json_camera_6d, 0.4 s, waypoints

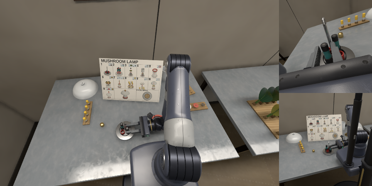R -66 209 693, -99 16 2, -11 -79 60, 29. Base. Head -7 53. Camera 749, 0 -60 -80
{"arm": {"position": [-0.066, 0.209, 0.693], "rotation": [-0.114, -0.589, -0.800, -0.114, -0.792, 0.600], "gripper": 0.029}, "base": [0.000, 0.000, 0.000], "head": [-0.121, 0.921]}

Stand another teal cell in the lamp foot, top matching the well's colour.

{"arm": {"position": [-0.048, 0.201, 0.688], "rotation": [-0.124, -0.585, -0.802, -0.115, -0.794, 0.597], "gripper": 0.029}, "base": [0.000, 0.000, 0.000], "head": [-0.121, 0.920]}
